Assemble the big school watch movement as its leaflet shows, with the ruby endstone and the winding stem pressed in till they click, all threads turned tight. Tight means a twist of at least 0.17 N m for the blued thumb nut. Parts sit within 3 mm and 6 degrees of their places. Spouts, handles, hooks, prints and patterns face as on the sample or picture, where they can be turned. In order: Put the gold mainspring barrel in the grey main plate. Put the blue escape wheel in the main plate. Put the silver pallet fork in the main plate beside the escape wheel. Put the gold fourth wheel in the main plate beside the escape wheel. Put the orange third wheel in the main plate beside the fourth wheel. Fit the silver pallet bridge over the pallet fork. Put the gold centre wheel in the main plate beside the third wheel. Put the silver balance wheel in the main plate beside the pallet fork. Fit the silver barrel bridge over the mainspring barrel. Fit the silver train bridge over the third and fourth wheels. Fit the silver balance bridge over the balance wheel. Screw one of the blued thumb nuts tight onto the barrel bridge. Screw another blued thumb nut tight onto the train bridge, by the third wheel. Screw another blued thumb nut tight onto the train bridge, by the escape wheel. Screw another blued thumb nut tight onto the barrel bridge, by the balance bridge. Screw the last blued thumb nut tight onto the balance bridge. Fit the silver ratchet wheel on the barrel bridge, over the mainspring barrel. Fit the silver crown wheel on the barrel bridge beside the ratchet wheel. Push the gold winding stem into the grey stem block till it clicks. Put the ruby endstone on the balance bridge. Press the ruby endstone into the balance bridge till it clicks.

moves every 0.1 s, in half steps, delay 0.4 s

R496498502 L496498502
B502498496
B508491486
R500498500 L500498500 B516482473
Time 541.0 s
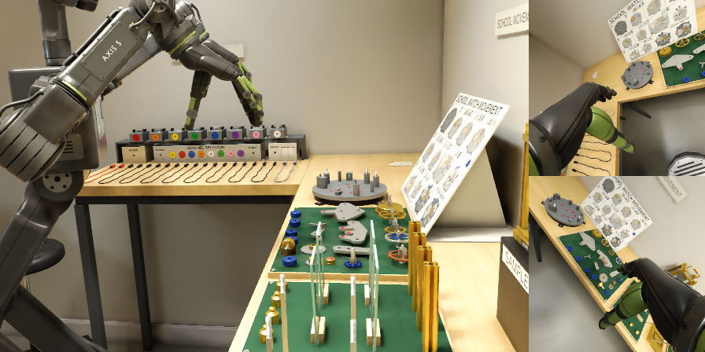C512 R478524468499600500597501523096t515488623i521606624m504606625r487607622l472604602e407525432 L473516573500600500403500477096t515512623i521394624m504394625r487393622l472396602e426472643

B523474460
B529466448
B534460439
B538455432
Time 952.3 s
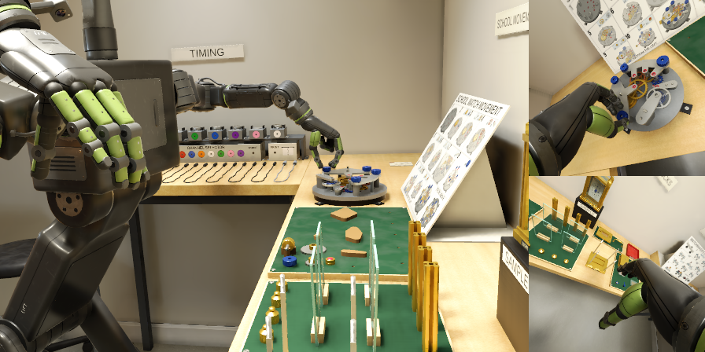C512 R453524366499600500594501465096t515488623i521606624m504606625r487607622l472604602e373524376 L539568587500600501400500496021t522471624i525432626m505438624r490459557l479459552e451521629

L500502500502426501500l500500503
L500510500500452500500t499500500m501499500r499500502
L500518500t499500500m500499500l500500502
L499514502r500500502
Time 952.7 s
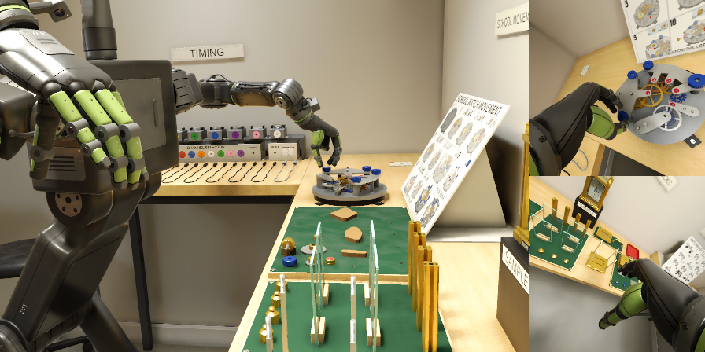C512 R453524366499600500594501465096t515488623i521606624m504606625r487607622l472604602e373524376 L539568587501600500415501448025t518473624i524432626m506434625r491459561l479461555e461518628

Lr500500502l500500502
hold
hold
Lt500495500i500507499m500504500
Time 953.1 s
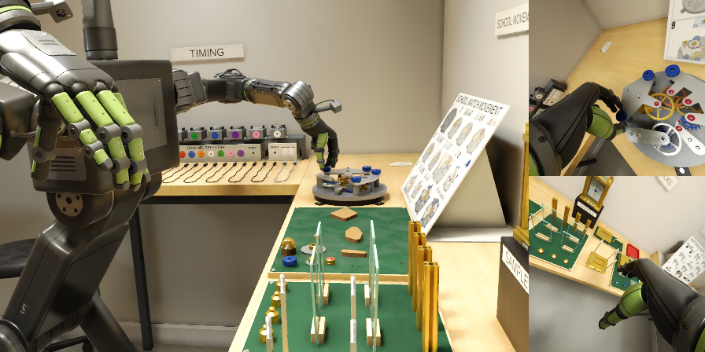C512 R454524366499600500594501465096t515488623i521606624m504606625r487607622l472604602e373524376 L539571587501600501438501421026t516474624i524432626m506433625r490459564l478461558e471515625

hold
L500498500i500506500m500504500
L500498500500502500500t500501500i500499500m500505500
Lt500494498i499503499m500502499
L498500499500504500500t501482494i499509497m500507497r500500498l501499498
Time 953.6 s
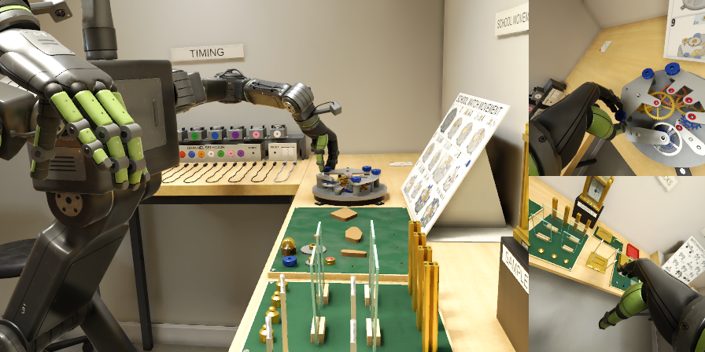C512 R454524366499600500594501465096t515488623i521606624m504606625r487607622l472604602e373524376 L539571587501600500438501422021t515472624i524436625m506435625r490459566l478461560e471515625

L498502499500514500500t502477492i498511496m500508495r500500497
L500502500500526500500t502479493m500509496l501499497
L500502500500550500500i498510496m499509496r500500497
L500500500500572500500i499511497r500500497l501500498e427524520
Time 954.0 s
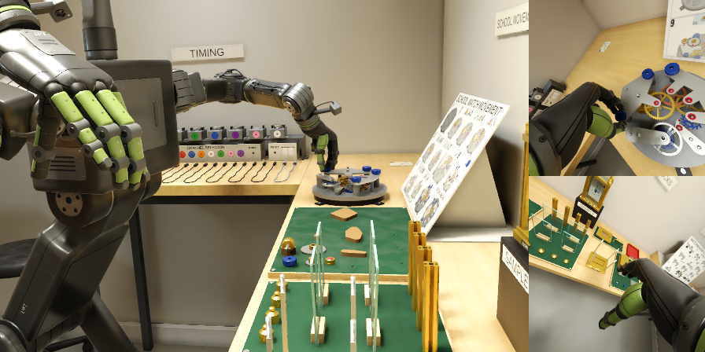C512 R454524366499600500594501465096t515488623i521606624m504606625r487607622l472604602e373524376 L539571587501600501437501422019t515471624i524437626m506437626r490459566l478461560e471515625

L500500500500582500500t501477491i499512496m500510496l500500498
L501500498500584500500t498475490i498515495m500510496r500500497l500500498
L501500498500582500500t496473489i497517494m500510496l500500498
L501500496498576499500t492474489r500499497l500499498e461508504
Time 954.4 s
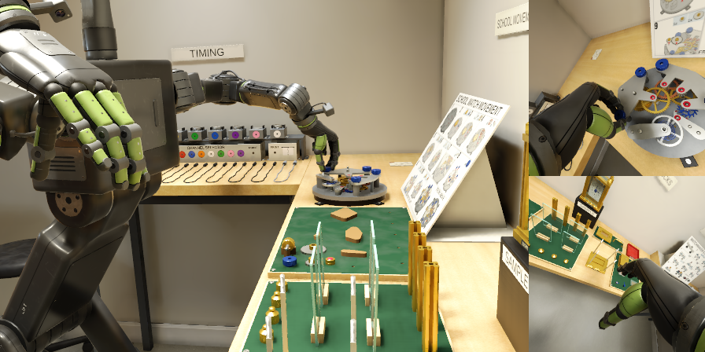C512 R453524366499600500594501465096t515488623i521606624m504606625r487607622l472604602e374524376 L539571587500600501418501443015t518468624i523438625m506438624r490459562l479460557e461518628

L502498494498548499500t489475489i497518493l500499498
L502498494498518499500t486477490i497519493r500499498l500499498
Lt483477490r500499498l500499498
hold
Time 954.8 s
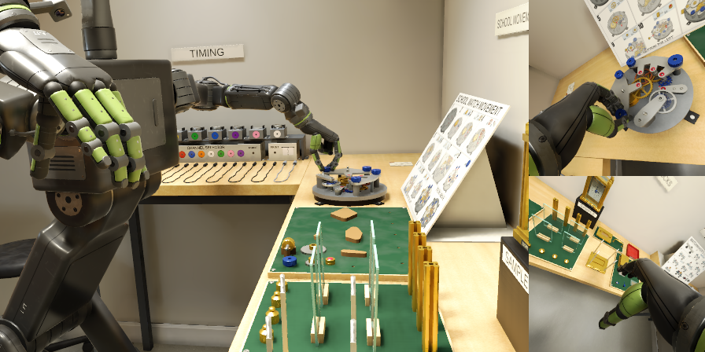C512 R453524366499600500594501465096t515488623i521606624m504606625r487607622l472604602e373524376 L538572588500600501400500500011t526465623i524436625m504442623r490459559l479460554e449520630

Lt489481493i498515495m501504498
Lt495494498i500505498m501501499r500500501l500500501
L501496493t500501500i500499500m500499500
L501494493t500503500i500497500m500496500
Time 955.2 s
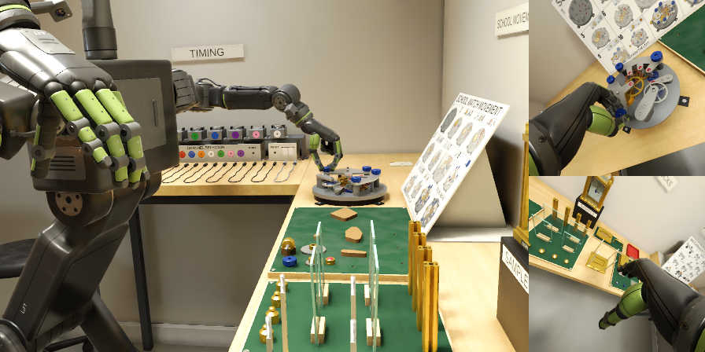C512 R453524366499600500594501465096t515488623i521606624m504606625r487607622l472604602e373524376 L539572588500600501401500514010t528465623i523436626m504444623r490458557l478459552e448521630

L501490493t499504500i500497500m500496500
L501482493i500497500m500497500
L500476497i500499500
L500474500t497502501m500498501r500501502l500501501
L499474502t493503501i500501500m501496501l501502504
L499484502t491503501m502496501r500501506l501501503
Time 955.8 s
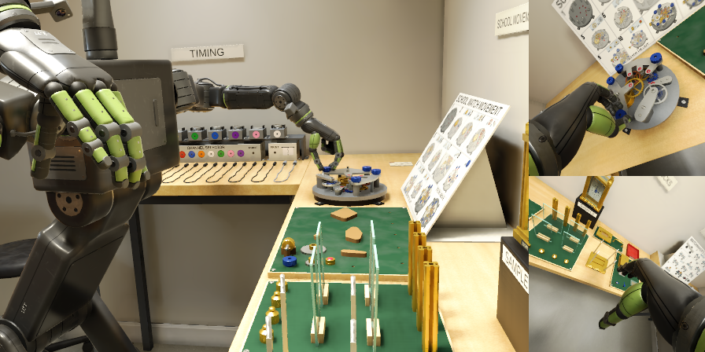C512 R453524366499600500594501465096t515488623i521606624m504606625r487607622l472604602e373524376 L539571587500600500401500514016t528468623i524433626m504440624r490458557l478458552e448521630

Lt492502501m502496501r500501505
Lt494502501r500501504l500500502
hold
L501498496t498502500i500498500m501497500r500500502
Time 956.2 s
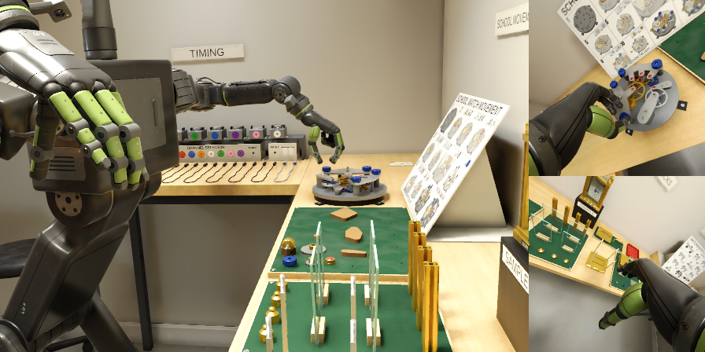C512 R453524366499600500594501465096t515488623i521606624m504606625r487607622l472604602e373524376 L539566587500600500401500514021t525470623i524432626m504437624r490459559l478459553e449521630

L499498476t499502500l500500502
L498498455r500500502
L497498443502498501500
L496496438l501501501
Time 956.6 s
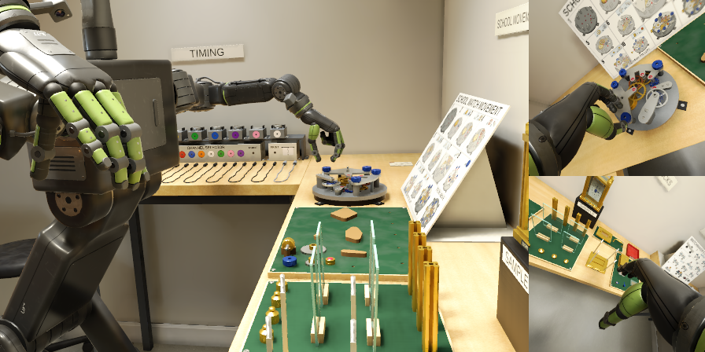C512 R453524366499600500594501465096t515488623i521606624m504606625r487607622l472604602e373524376 L539565587500600500401500514025t516473624i524433626m506434625r490460564l478460557e448521630

L496496419500498500500l501501501
L493496401
L489498393500496500500
L490498392
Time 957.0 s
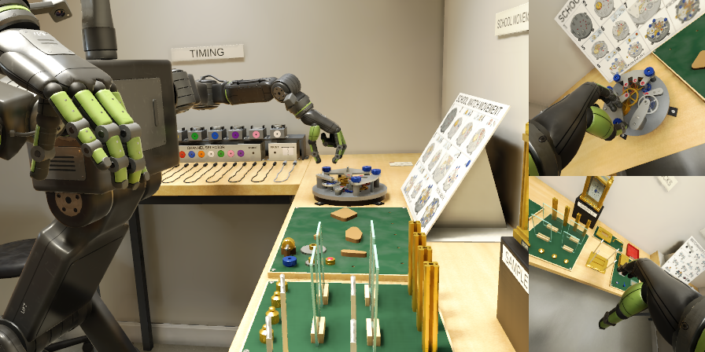C512 R453524366499600500594501465096t515488623i521606624m504606625r487607622l472604602e373524376 L538565579500600501401500514029t516475624i524431626m507431625r490460566l478460558e453519629

L487498392499496502500
L486498393e602472441
L486498393500496500500e606470426
L483500394e601468417
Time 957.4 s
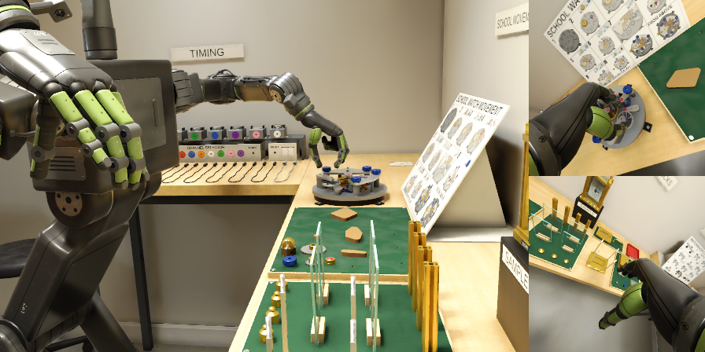C512 R453524366499600500594501465096t515488623i521606624m504606625r487607622l472604602e373524376 L536564559500600501401500512029t516475624i524431626m507431625r490460566l479461559e468515626

L479502393498498499500
L478500394498496499500
L475502395
L472506395499496502500e567490376
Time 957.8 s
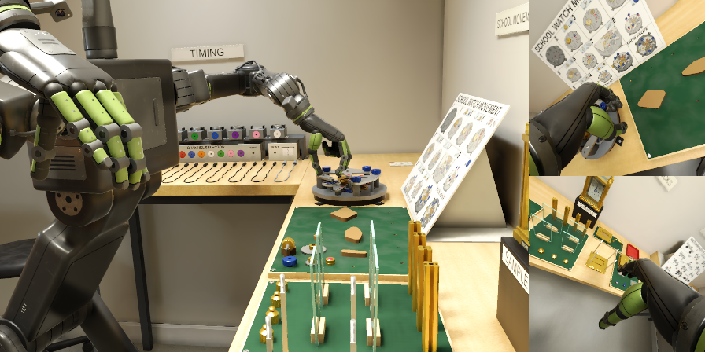C512 R454524366499600500594501465096t515488623i521606624m504606625r487607622l472604602e373524376 L534564535500600500400500509029t516475624i524431626m507431625r490460566l479461559e491509613

L469506398e552492375
L467508398500498500500e541496373
L461510402500498500500e528504371
L456510402500498500500e518508376
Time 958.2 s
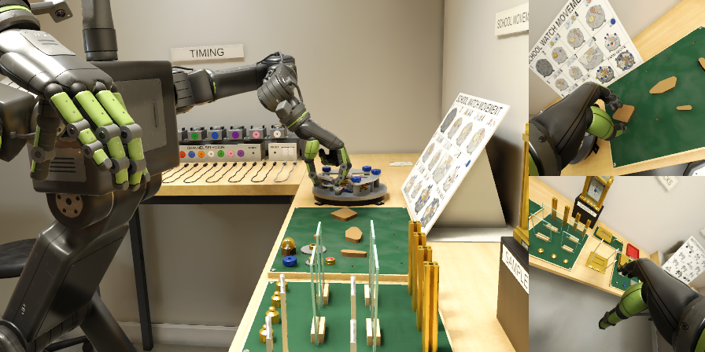C512 R454524366499600500594501465096t515488623i521606624m504606625r487607622l472604602e374524375 L529565512501600500400501507029t516475624i524431626m507431625r490460566l479461559e510505590

L453512405498498499500e507514377
L452514407498496499500e497516379
L455514407e488516385
L455516407499498502500e480516391
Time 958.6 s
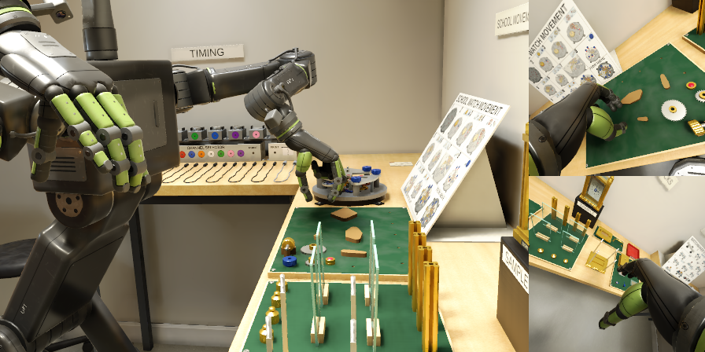C512 R454525365499600500594501465096t515488623i521606624m504606625r487607622l472604602e374524376 L520567486500600500400500504029t516475624i524431626m507431625r490460566l479461559e521505556

L457516416500498500500e474514402
L463516429500498500500
L477522458
L491522485
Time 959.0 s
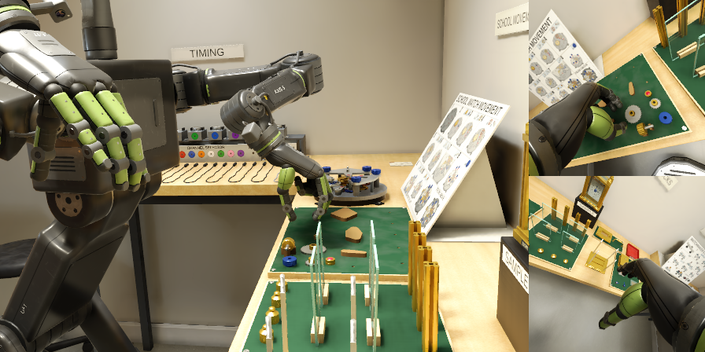C512 R454525366499600500594501465096t515488623i521606624m504606625r487607622l472604602e373524376 L512570467500600499400501502029t516475624i524431626m507431625r490460566l479461559e520507536

L499516502
hold
hold
hold
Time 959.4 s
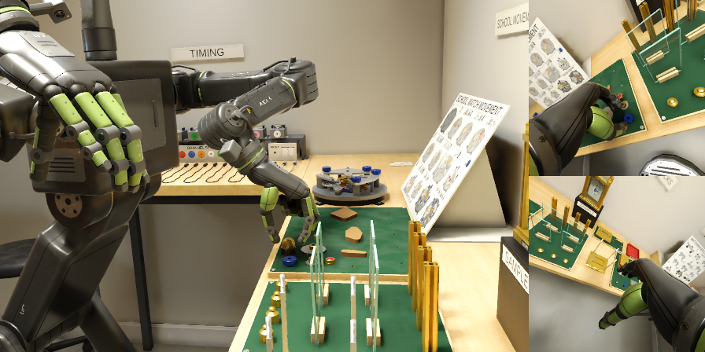C512 R453525365499600500594501465096t515488623i521606624m504606625r487607622l472604602e374524375 L504575451500600500400500501029t516475624i524431626m507431625r490460566l479461559e514512519

hold
hold
hold
L499496504
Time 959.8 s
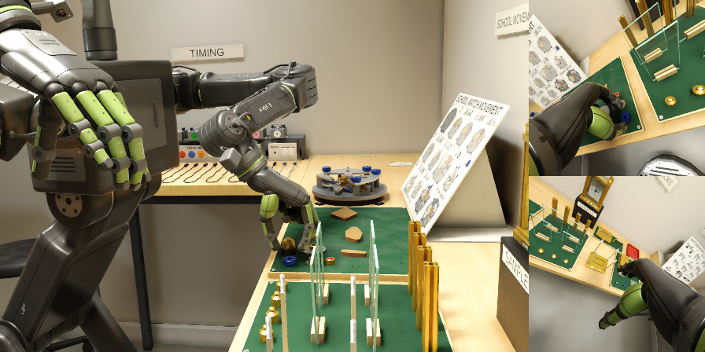C512 R454524366499600500594501465096t515488623i521606624m504606625r487607622l472604602e374524375 L504577451500600499400500501029t516475624i524431626m507431625r490460566l479461559e515512519

hold
hold
hold
L497506503
L497516503
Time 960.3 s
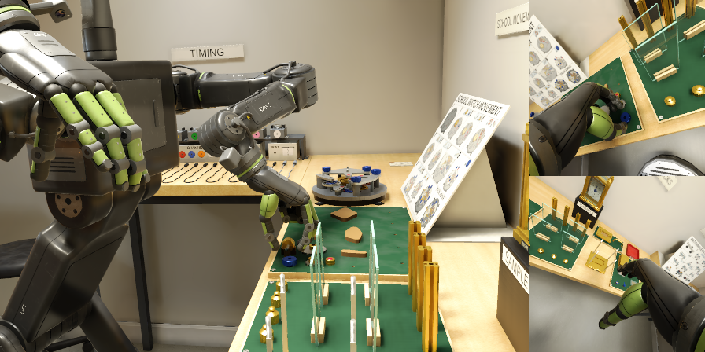C512 R454525366499600500594501465096t515488623i521606624m504606625r487607622l472604602e374524375 L504577451500600499400500501029t516475624i524431626m507431625r490460566l479461559e515512519

L500524503
L500526503
L499522502
L499514502
L497506503
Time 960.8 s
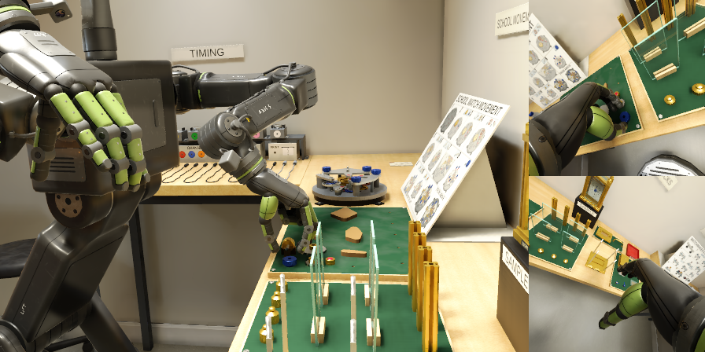C512 R454524366499600500594501465096t515488623i521606624m504606625r487607622l472604602e374524375 L504579452500600499400500501029t516475624i524431626m507431625r490460566l479461559e515513519

hold
hold
hold
Lt499495500i500506500m500504500
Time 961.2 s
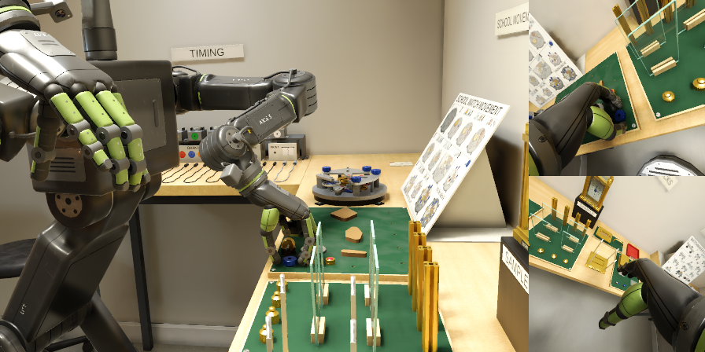C512 R454525366499600500594501465096t515488623i521606624m504606625r487607622l472604602e374524375 L504584451500600499400500501029t516475624i524431626m507431625r490460566l479461559e514517518

hold
Lt500495500i500506500m500504500
Lt500495500i500506500m500505500
L500498503t500501500i500504500
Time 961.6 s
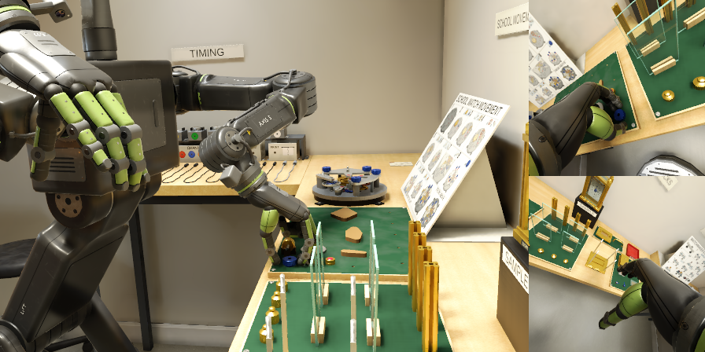C512 R454524366499600500594501465096t515488623i521606624m504606625r487607622l472604602e374524375 L504584452500600499400500501029t516475624i524431626m507431625r490460566l479461559e514517518

Lt500499499i500502499m499500500
Lt501493498i499503499m500500499r500500499
Lt502488497i499504499m500502499r500500497l500500497
Lm500503499
